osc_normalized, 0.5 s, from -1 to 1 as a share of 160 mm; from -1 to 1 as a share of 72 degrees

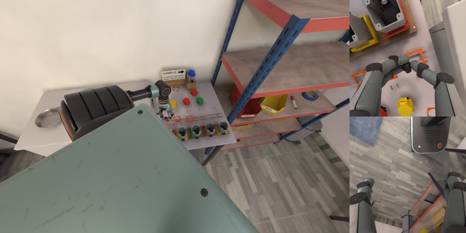R 181 -254 99, 1 0 -100, 0 100 0, 126, tips 0 -75 146, 12 74 147, -12 74 147. L 324 439 81, -10 -14 -99, -58 81 -6, 7, tips 0 13 144, 12 -5 143, -12 -16 146. Base. Head 51 57. Camera 94 56 795, 34 42 -84, 78 -63 0

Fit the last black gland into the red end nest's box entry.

[0.000, 0.000, 0.000, 0.000, 0.000, 0.000, -1.00, 0.000, 0.000, 0.000, 0.000, 0.000, 0.000, 0.000, 0.000, 0.000, -0.354, -0.614, 0.202, -0.002, 0.000, 0.033, 1.00, 0.000, 0.000, 0.000, 0.000, 0.000, 0.000, 0.000, 0.000, 0.000, 0.000, 0.000, 0.000, 0.000, 0.000]
